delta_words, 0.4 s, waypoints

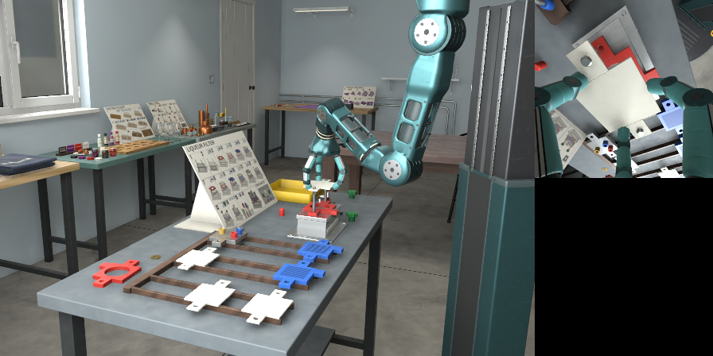R 175 362 1527, -1 100 0, 12 0 -99, 82, tips 0 -56 152, 34 20 152, -46 27 152. Base. Camera 1316, 0 22 98, 100 -1 0

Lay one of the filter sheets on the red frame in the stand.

R right 1 down 8 near 1 cw 1 close 15t500528495i468485487m537484490 B500500500
